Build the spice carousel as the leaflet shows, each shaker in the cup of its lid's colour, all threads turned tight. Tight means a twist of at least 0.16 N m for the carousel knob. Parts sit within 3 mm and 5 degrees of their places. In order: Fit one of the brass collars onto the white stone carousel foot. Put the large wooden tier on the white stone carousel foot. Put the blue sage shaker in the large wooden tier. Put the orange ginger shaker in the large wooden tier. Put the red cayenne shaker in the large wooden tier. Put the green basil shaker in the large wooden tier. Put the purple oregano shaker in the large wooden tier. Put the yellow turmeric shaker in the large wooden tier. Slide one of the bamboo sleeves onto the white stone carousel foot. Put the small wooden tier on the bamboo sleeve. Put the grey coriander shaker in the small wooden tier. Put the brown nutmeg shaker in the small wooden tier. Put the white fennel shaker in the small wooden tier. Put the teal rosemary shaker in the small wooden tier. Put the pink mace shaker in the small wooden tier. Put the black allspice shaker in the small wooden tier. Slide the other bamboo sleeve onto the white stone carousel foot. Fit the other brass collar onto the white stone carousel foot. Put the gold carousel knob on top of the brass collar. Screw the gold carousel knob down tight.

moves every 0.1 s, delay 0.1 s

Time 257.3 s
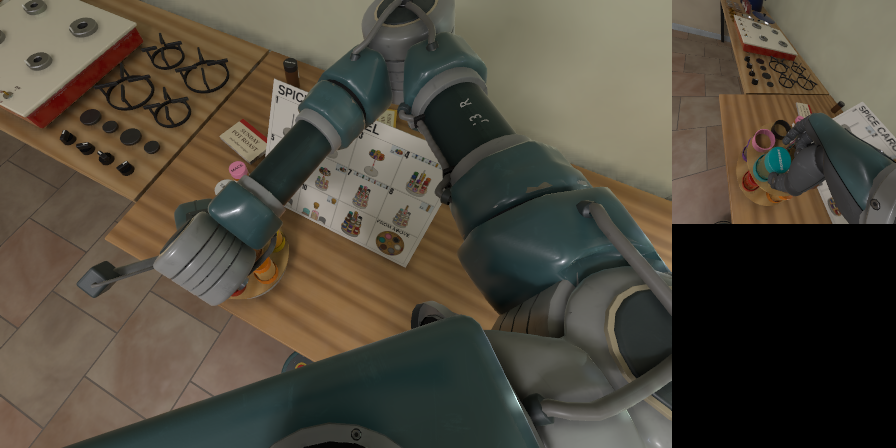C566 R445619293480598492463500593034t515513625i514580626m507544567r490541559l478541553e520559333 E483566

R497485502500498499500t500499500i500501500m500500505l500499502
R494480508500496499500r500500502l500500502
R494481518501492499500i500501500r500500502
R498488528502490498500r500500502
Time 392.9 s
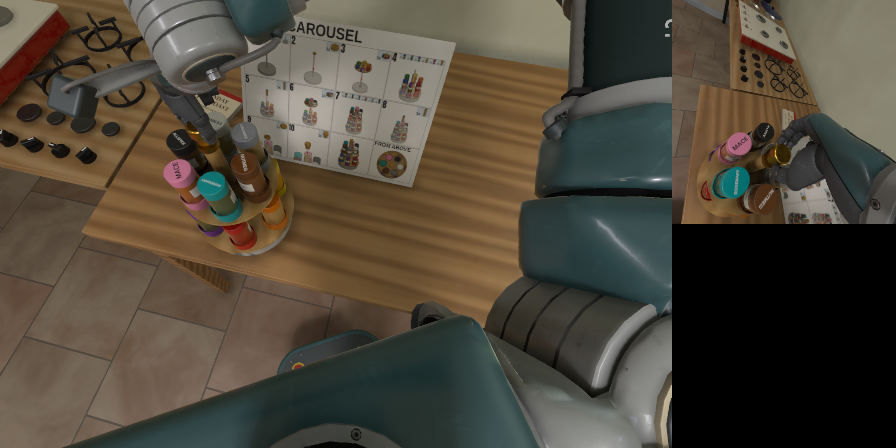C566 R451587327500600499435501576027t515527624i524570625m506568625r490540565l478539559e545517329 E483566

R498500498499544500500r500500497l501501497
R497501498499555500500t502514497r500500497l501501497
R498501499500557500500t503516495i499493498m499492497r500500497
R498501499500557499500t505518495i499493498m499491497r500500497l500500498e449497490
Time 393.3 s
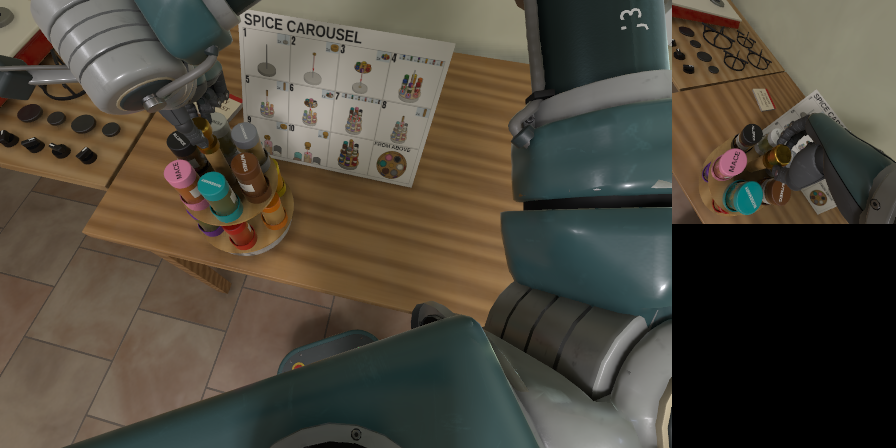C566 R450587327499600499491501600026t513527624i524569625m507567625r490540561l479540555e531513328 E483566

R498501499500557499500t505520494i499493498r500500497l500500498
R499501499500557499500l500500498
R499501500499557500500t506520494r500501498l500501498e466510493
R499501500499558500500i499492498e475527502
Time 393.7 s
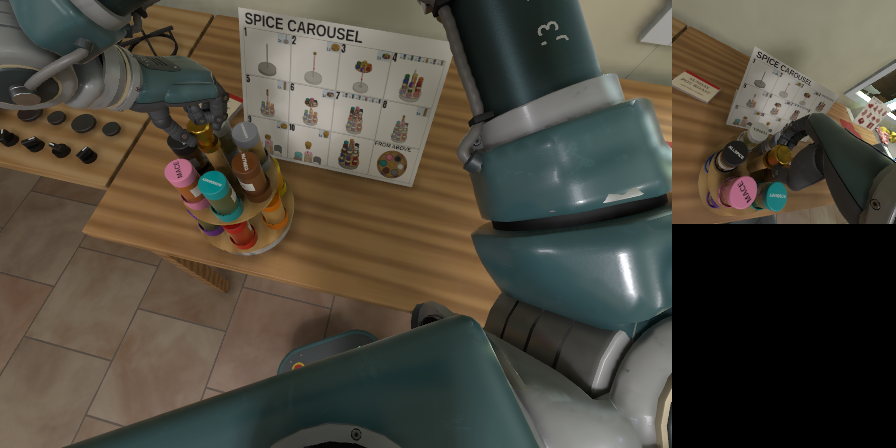C566 R451587327500600500567501574026t513527624i523569625m506567625r490540558l479540552e512514324 E483566

R499501501500558500500e482535507
R500501502499557500500r499501499l500501499e488524504
R500501501499553500500
R501501501500534500500
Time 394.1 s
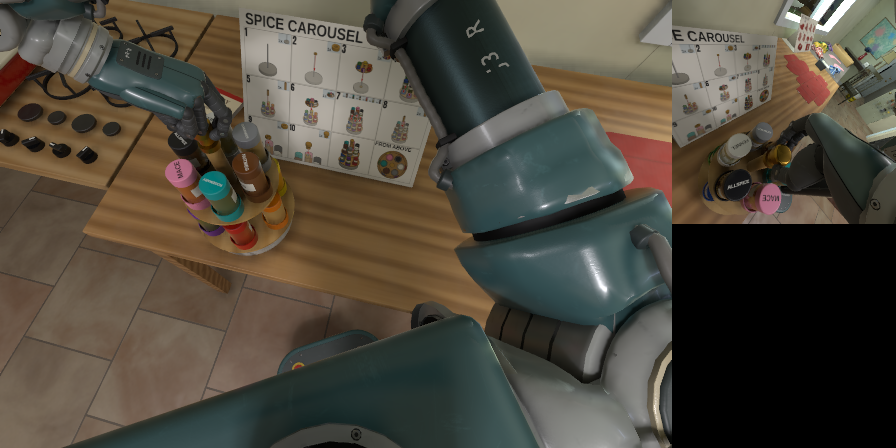C566 R450587327499600500600501501026t514527624i523569625m506567625r490542557l478541551e504524325 E483566

R501501501500514500500r500501499
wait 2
Rt504515496i499494499m500493498
Rt501505499i500498500m500498499
R501501501500501500500t500499500i500501500m500501500
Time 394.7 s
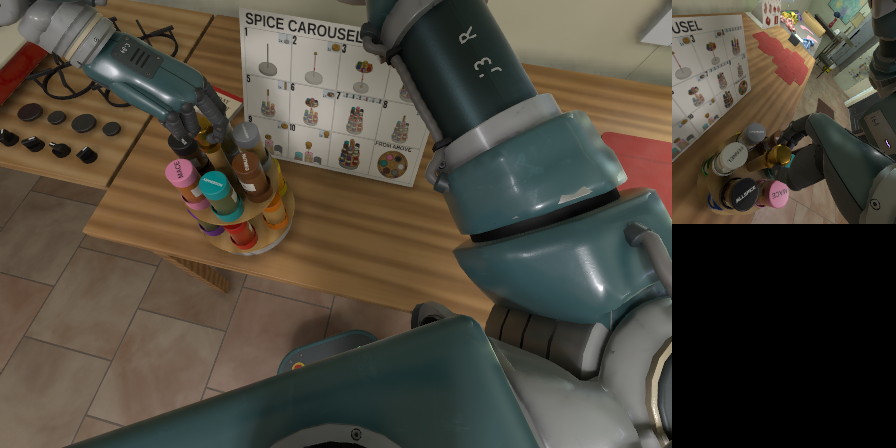C566 R450587327500600500598500481026t514527624i523569625m506567625r490542556l478542551e504526325 E483566

R501501501500497500500t500499500i500501500m500501500
R501501500500478501500t501499500i500502500m500502500
R501500499500456501500t501498500i500503500m500502500
R500500498501445500500t501495500i500505500m500505500r500499502l500499501
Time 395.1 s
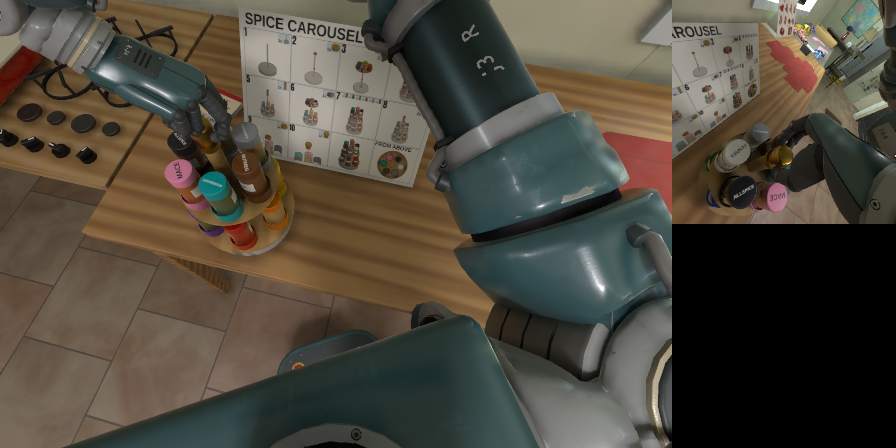C566 R450587327499600500600501501031t514524624i524571625m506570625r490542556l478542551e504525324 E483566

R500499497501443500500t500494500i500503500e512474495
R500499498501443500500t501496500i500501500m501503500r500498506l500499504e519467494
R501498499501443499500l500499503
R501499499500443499500l501499506
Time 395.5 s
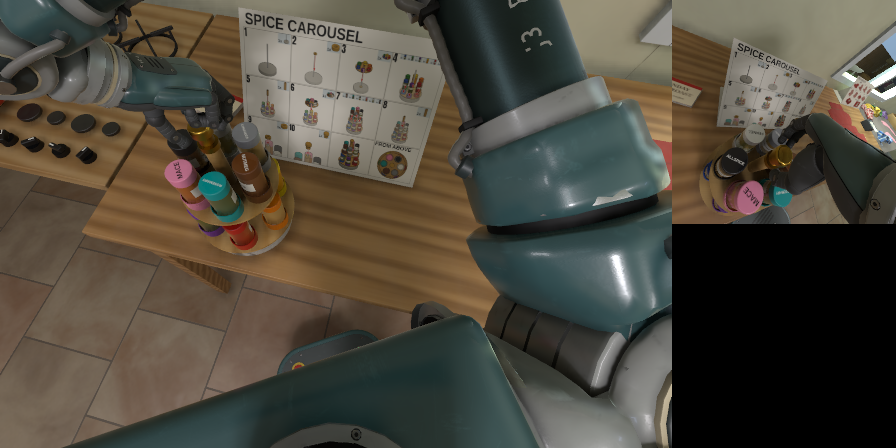C566 R451587327499600500566500575040t515519624i524574625m506574625r490540560l478540553e509515323 E483566

R501500499500444500500r500500502
R501500499500444500500t500501500r500500502l501499504
R500499499501444500500r500500502l500500502
R500499499501443500500r500500502
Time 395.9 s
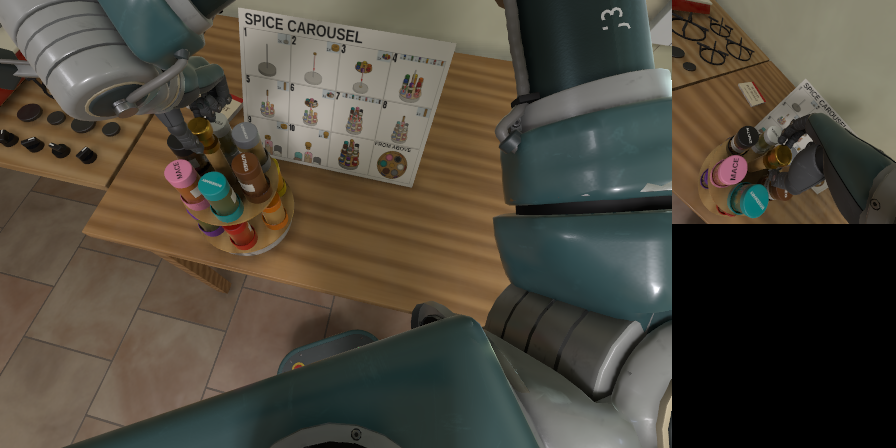C566 R451588327501600499489501599040t515519624i524574625m507574625r490540564l479539559e526512326 E483566

R500499499500444500500t500503500i500498500m500498500r500500502l500500501
R501500500500447500500t500505500i500496500m500495500
R500501500500451500500e536505497
R499500500500465501500t500504500i500496500m500495500e520492493
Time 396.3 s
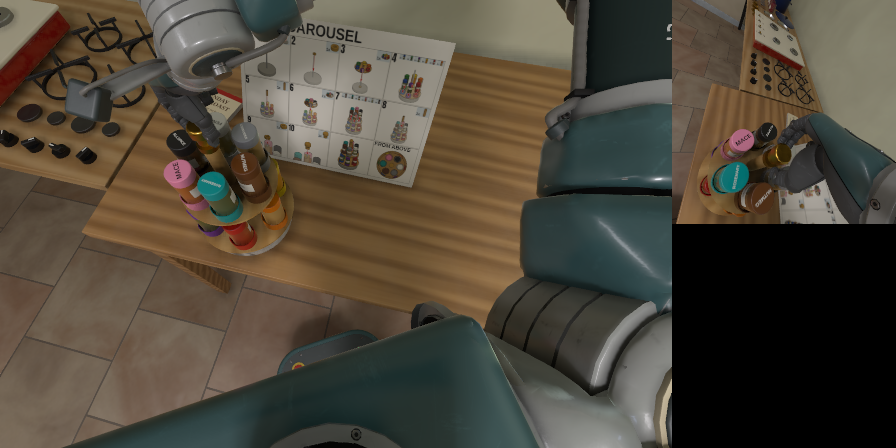C566 R451587327501600500421501561034t515523624i524572625m507571625r490540566l479539560e547518329 E483566

Rt500504500i500501500m500501500
Rt500504500
R499500499t500504500
Rt500504499i500497500m500496499
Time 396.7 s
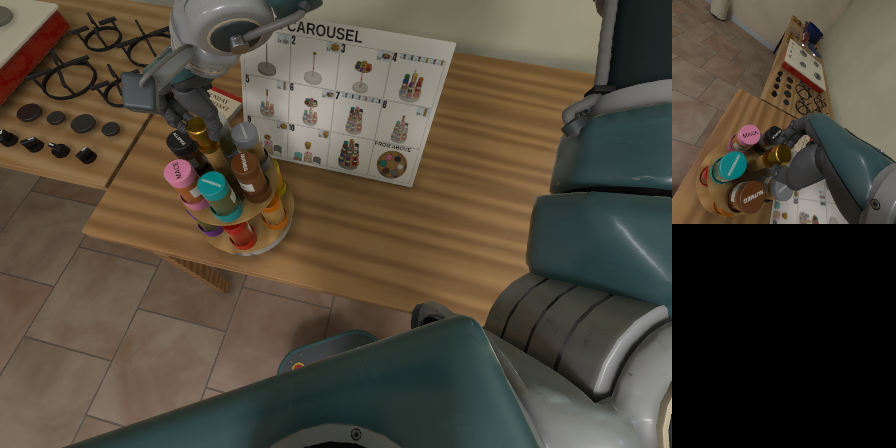C566 R451587327501600500409501542031t515526624i524573625m506571625r490540566l479539560e552516327 E483566

Rt501510497i499493499m500493498r500500498l500500497
R499500499500512500500t501516495i499491498m499491497r500500497l501500497e495500501
R499500499500530500500r500500497
R498500498500544500500t502516495i499492498m500492498r500500497l501501497
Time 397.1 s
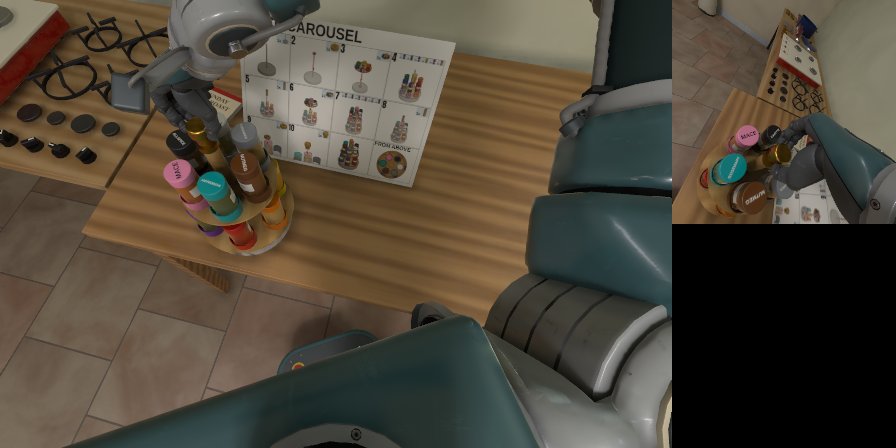C566 R451587327500600499415501553026t515528624i524570625m506568624r490540564l479539557e551516327 E483566

R498500498500552500500t502517495r500500497
R498500499499556500500t503518495i499492499m500492498r500500497l500500498
R498500499499557500500r500500497l500500498
R498500499500557499500l500500498e445493490
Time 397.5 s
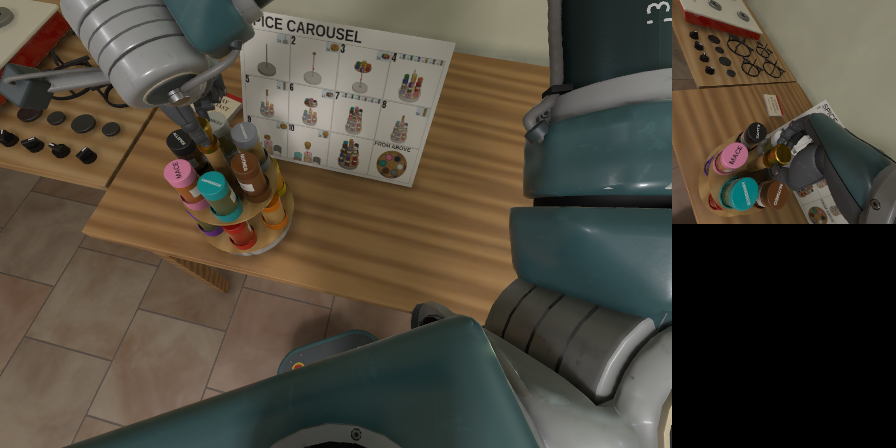C566 R451587327499600499475501597026t514527624i524569625m506567625r490540560l479540554e535511327 E483566

R498501499500557499500t503519494i499493498r500501497l500501498
R498501500500557499500
R499501500499557500500
R499501500499557500500t505520494r500501499l500501499e470523500
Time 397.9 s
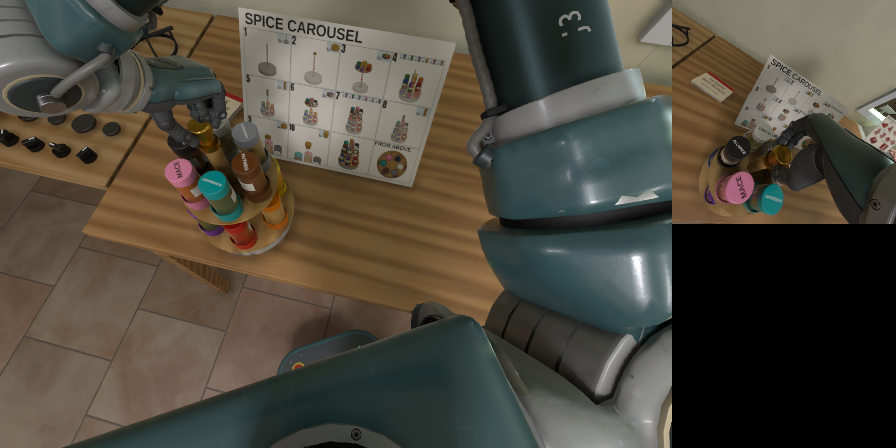C566 R450587327499600500554500584026t513527624i524568625m506567625r490541557l479541552e515511323 E483566

R499501500499558500500e479542510
R500501501499558500500
R501501501498557500500t506519494r499502499e488521503
R501501500499550500500
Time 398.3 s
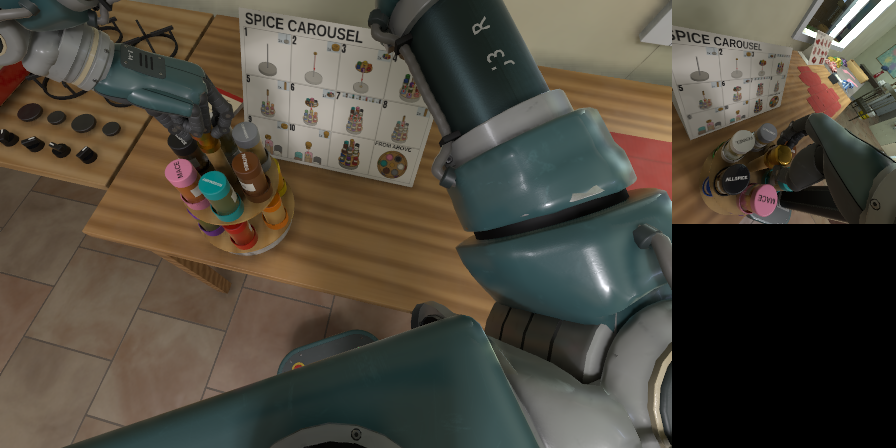C566 R450587327499600500599501517026t513528624i524569625m506568625r490542556l478542551e505523325 E483566

R501501500499530500500
hold
hold
Rt505517495m500493498
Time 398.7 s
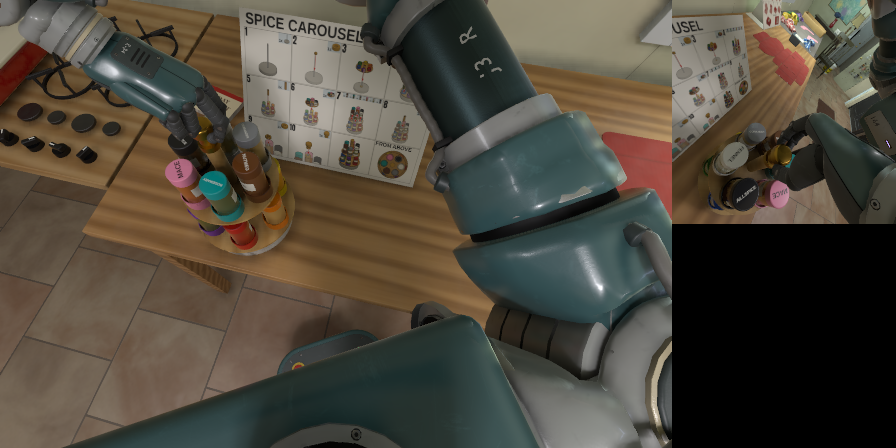C566 R450587327500600500598500481026t514527624i524569625m506567625r490543556l478542551e504526325 E483566

R501501500500501500500t502508498i499497499m500497499
Rt499500500i500501500m500501500
R501501500500497500500t500499500
R501501500499477501500t501499500i500502500m500502500
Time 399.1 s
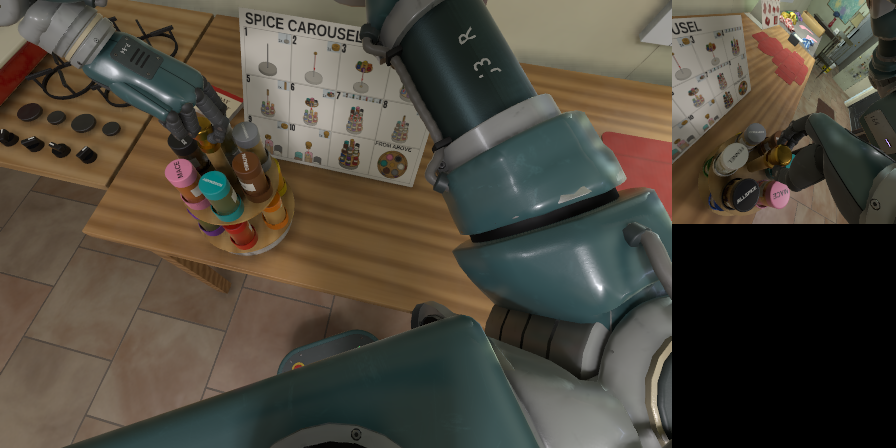C566 R450587327500600501598500480028t513526624i523570625m506568625r490543556l478542551e503526325 E483566

R501501499500456501500t501499500i500503500m500502500
R500500498500445500500t501497500i500504500m500504500
R500499497501443500500t500495500m500504500r500498504l500499502e512469493
R500499498501443500500t501494500r500499503l501498505e518461491
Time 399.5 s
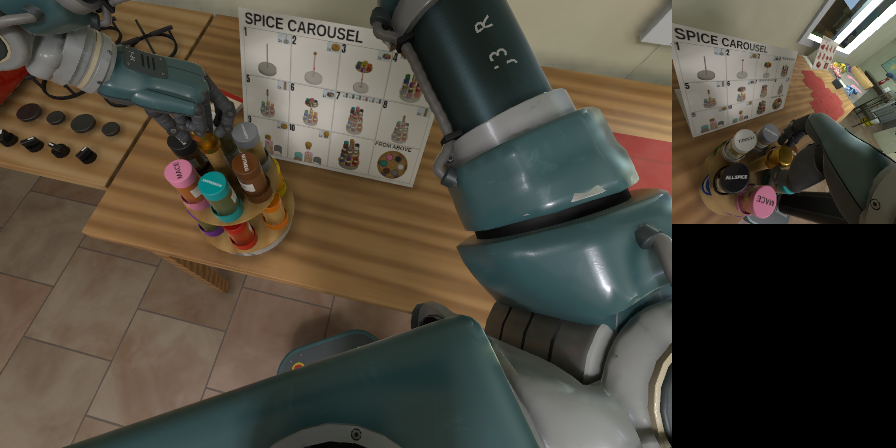C566 R450588327499600499591501542035t514523624i524573625m506572625r490543556l478542551e506523325 E483566

R501498498501443499500t501497500r500498507l500499504
R501499499500444499500r500500504
R501500500500444500500r500500504l500500502e544501512
R501500499500444500500r500500502
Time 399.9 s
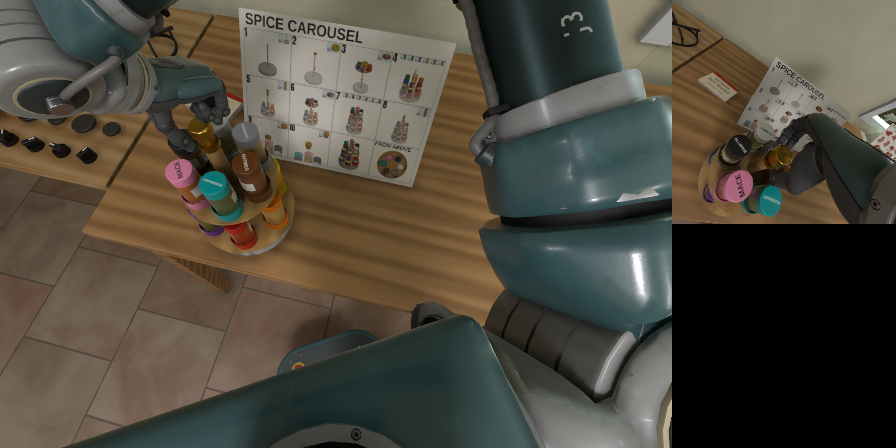C566 R451588327500600499530501595040t515519624i524574625m506574625r490541563l478540556e516511324 E483566

R501499498501443500500r500500502
R500499499501443500500r500500502l501500502
R500499499500444500500t500503500i500499500m501498500r500499502l501499503
R500500500500449500500t500505500i500497500m501496500l501499502e546512502
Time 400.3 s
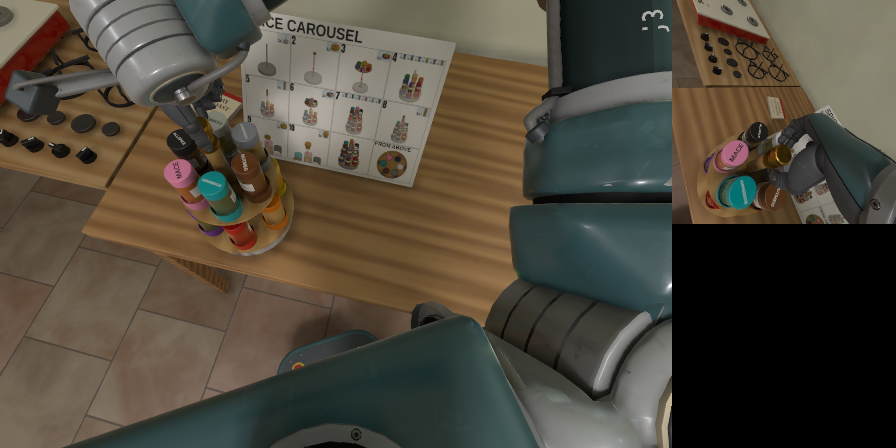C566 R451587327501600500449501586040t515519624i524574625m506574625r490541565l478540558e537514328 E483566

R500500500500454501500e534507498
R499499500500465501500t500504500i500497500m500496500
R499499500500483501500t500504500i500502500m500496500
Rm500501500
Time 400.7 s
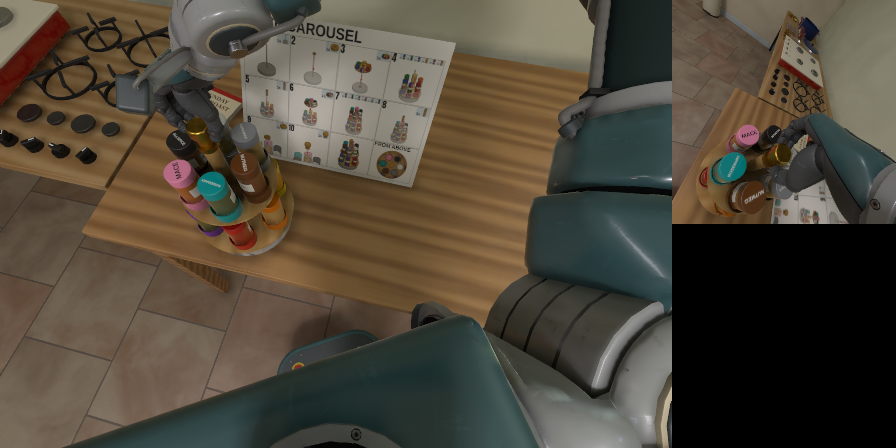C566 R451587327500600500410500543032t515524624i524572625m507570625r490540566l479539560e552518328 E483566

Rt500504500
Rt500501500i500500501m500499500
R499500499t501506498i500497500m500495499r500500498l500500499
R499501499500509499500t501510497i500494499m499493498r500500497l501500497e497506503
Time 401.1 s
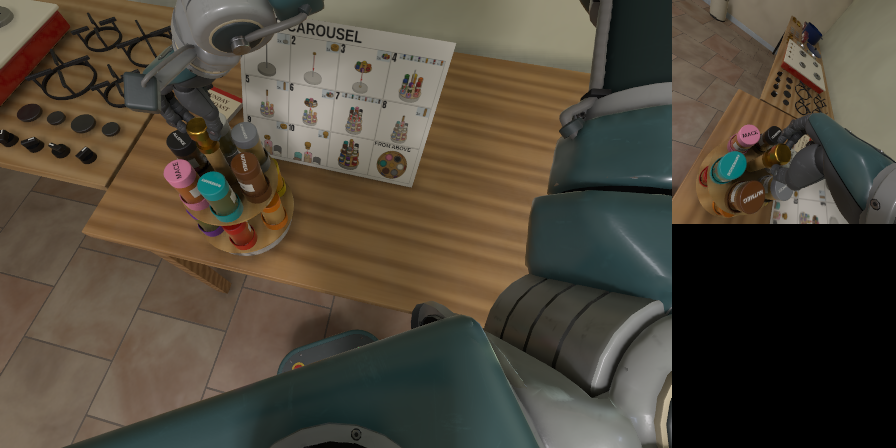C566 R451587327500600500409500542031t515526624i524574625m507570625r490540566l479539560e553519328 E483566

R499501498500527499500t501507498i500496499m500496499r500500497e487512507
R498500498499541500500t501508498m500495499r500500497l501501497
R498500498499550500500t501510498i499496500m500494499r500500497
R498500498500555500500t502513497i499495499r500500497l500500498
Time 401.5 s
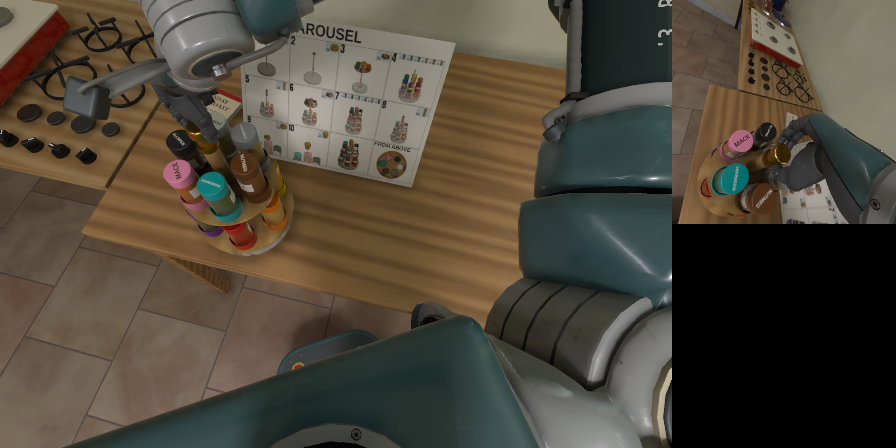C566 R451588327500600499435501576027t514527624i524571625m507568625r490540562l479539556e547521330 E483566

R497500498500557500500t503515496i499495499m499493498r500500497l500500498
R498501499500557499500t504517496i499494499l500500498e444489491
R498501499500557499500t504519495i499494499m500492497r500501497l500501498e446489487
R498501500500558499500l500501498
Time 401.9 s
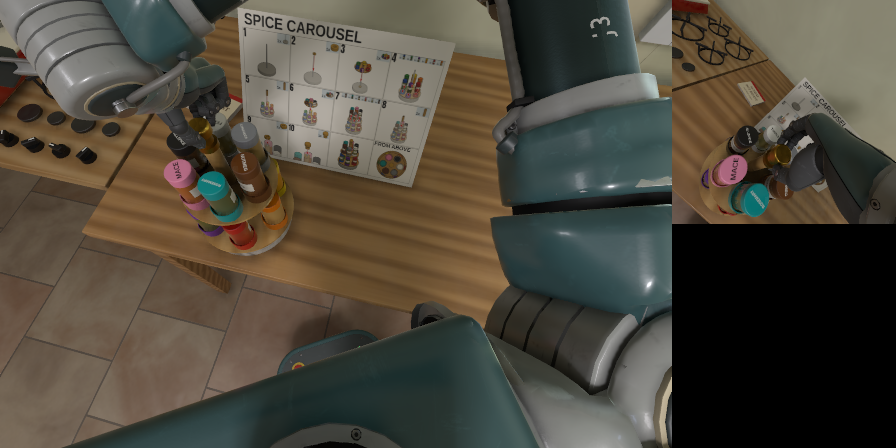C566 R451588327500600499511501599026t513527624i523570625m506567625r490540559l479540553e526516328 E483566

R498501500500558499500e457501488
R499501501500557500500t505519494r500501499l500501499e464502489
R499501501500557500500e475523500
R500501501499558500500
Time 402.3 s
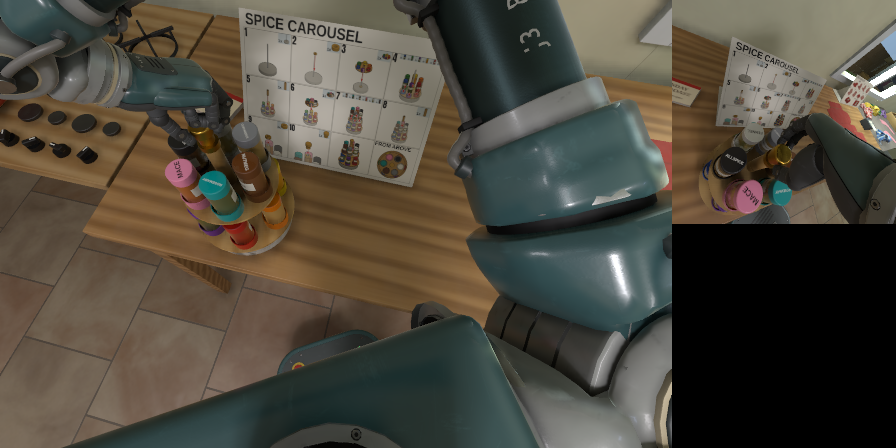C566 R450587327499600500581501559026t513528624i523570625m506567625r490541557l478541552e509516324 E483566

R500502502499558500500r500501499l500501499
R501501501500554499500
R501501501500534500500
R501501501500513500500t506518495r499501499
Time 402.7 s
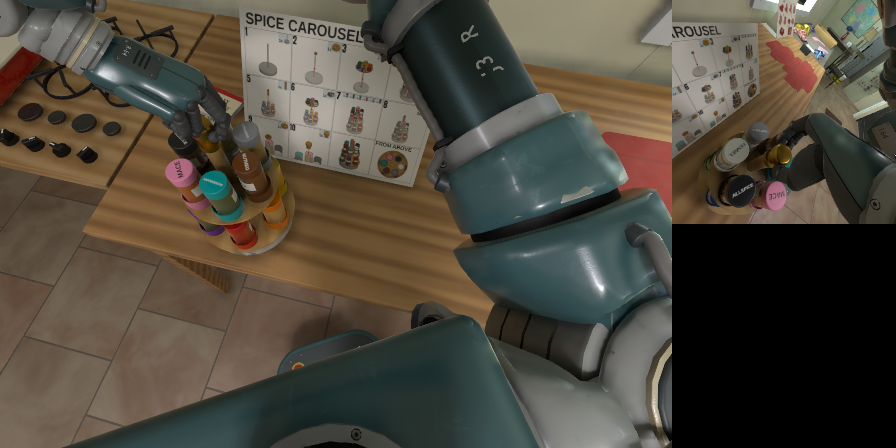C566 R450587327500600500599500486026t513528624i523570625m506568625r490542556l478542551e504525325 E483566

R502501501500503500500
hold
Rt505514496i499495499m500494498
Rt502505499i500498500m500498500
R502501501500501501500t500499500i500501500m500501500
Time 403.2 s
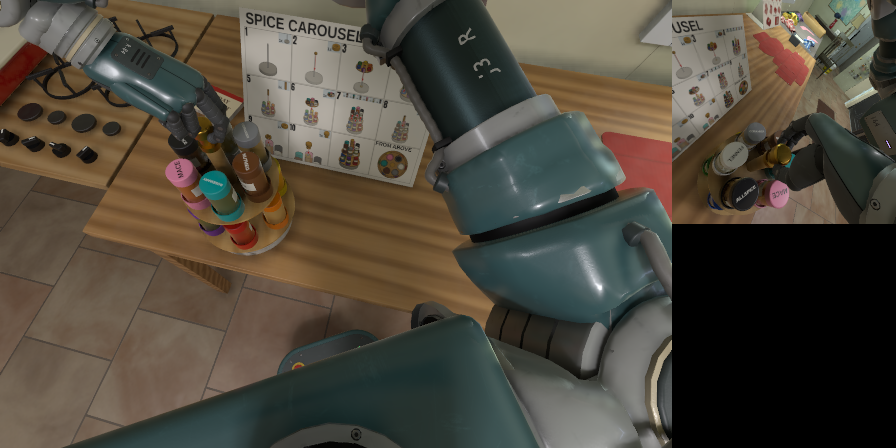C566 R450587327500600500598500481026t513528624i523570625m506568625r490543556l478542551e504526325 E483566

Rt500499500i500502500
R501501501500497500500t501499500i500502500m500502500
R501501500500478500500t501499500i500503500m500503500e499494498
R500500498500456500500t501497500i500504500m500504500
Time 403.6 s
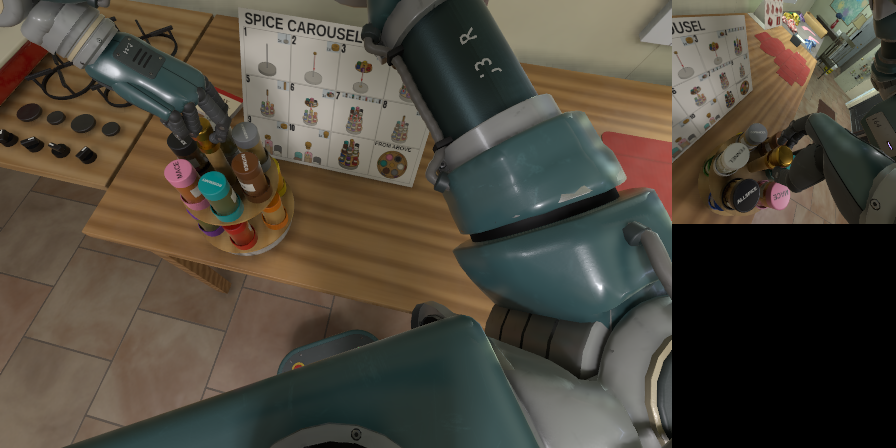C566 R450588327499600500599500485032t512524624i523572625m506570625r490543556l478542551e504526325 E483566

R500499497501445500500i500502500
R500499497501443500500t500498500i500499500e513471494
R500499498501443500500t501497500i500499500r500499504l500500502e518464492
R501499498501443500500m500501500l501498505
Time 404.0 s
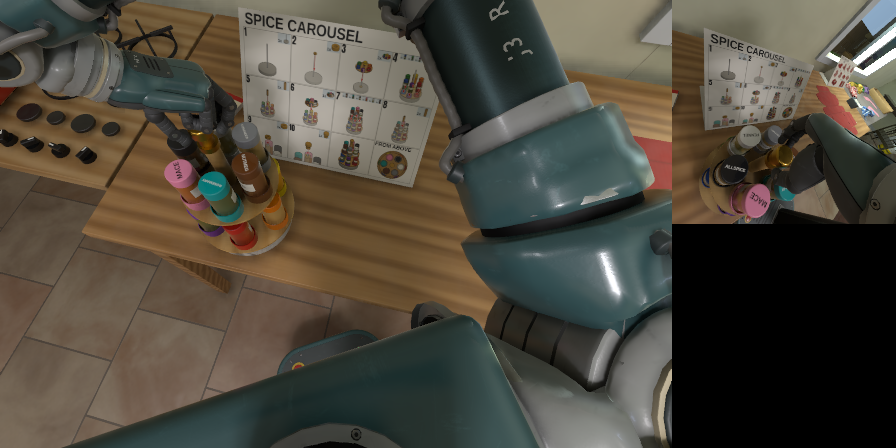C566 R450588327499600500580501560037t513522624i523574625m506573625r490543556l478542551e507518324 E483566

R501499499500444500500t501498500r500498507l501497506
R501499500500444500500t501499500i500501500r500499504l500499503
R501499499501443500500r500500503l500500502
R500499498501443500500r500500502l500500502
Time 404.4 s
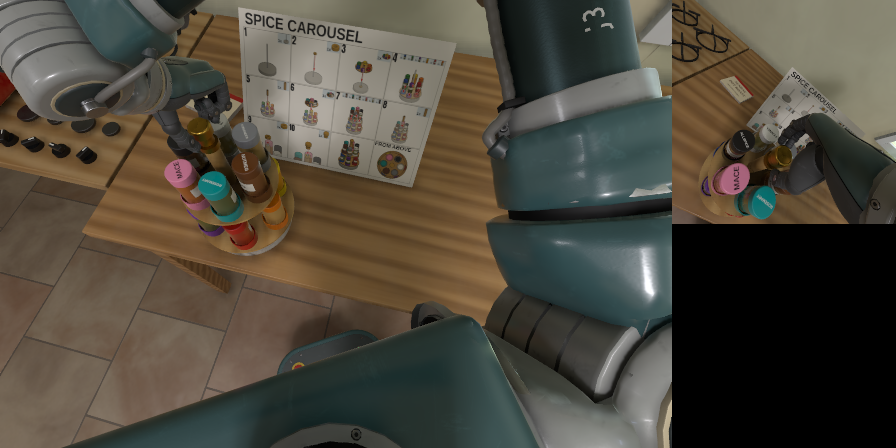C566 R451588327500600499509501600040t514519624i523574625m506574625r490541562l478540556e521511325 E483566

R500499499501444500500r500500502
R500500500501445500500t501502500i500498500m500498500r500499503l501499503
R500500500500449500500t501504500i500496500m500496500l501499502e546515503
R500500500500453500500t500504500m500496500e536509499
